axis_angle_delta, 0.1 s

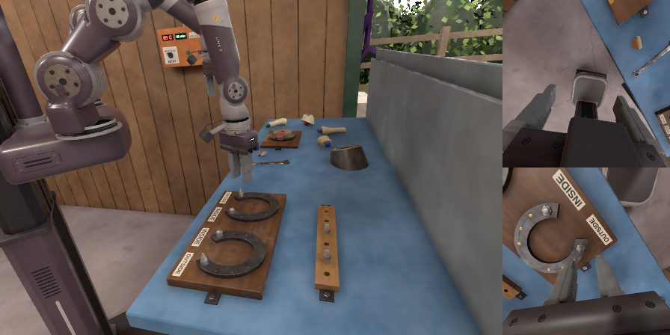R 370 -294 83, 0 0 -100, -27 96 1, 32. L 507 113 238, 0 0 -100, 0 -100 0, 94. Base. Camera 73 -873 390, 45 80 -40, 85 -52 -8

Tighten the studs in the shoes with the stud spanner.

right position: 3.8 2.9 0.3; rotation: 0.00 0.00 1.00 21.5
left position: 0.1 0.0 0.0; rotation: -0.92 -0.38 -0.01 0.1
base: 0.0 0.0 0.0
